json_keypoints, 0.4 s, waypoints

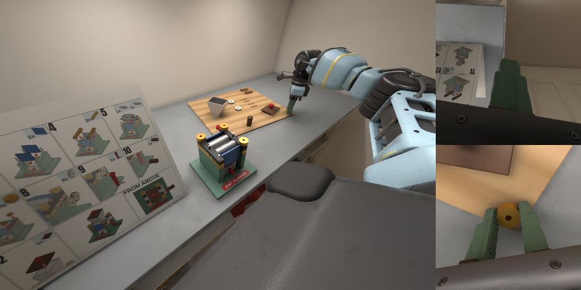R 425 -723 26, 0 0 -100, 44 -90 0, 25. L 374 362 247, 0 0 -100, 26 97 0, 0. Base. Head -42 44. Camera 191 -55 386, 54 -48 -69, -67 -75 0
{"right": {"points": [425.1, -723.8, 145.8, 415.4, -703.2, 25.9, 435.2, -743.4, 25.8]}, "left": {"points": [374.7, 362.3, 367.5, 376.9, 371.7, 247.4, 371.8, 352.4, 247.5]}, "base": [0.0, 0.0, 0.000], "head": [-0.730, 0.767]}

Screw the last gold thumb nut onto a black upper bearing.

{"right": {"points": [423.1, -702.6, 168.9, 418.0, -693.5, 49.0, 428.6, -710.5, 48.9]}, "left": {"points": [374.7, 362.3, 367.5, 377.0, 371.9, 247.5, 371.7, 352.3, 247.5]}, "base": [-0.1, -0.1, 0.000]}
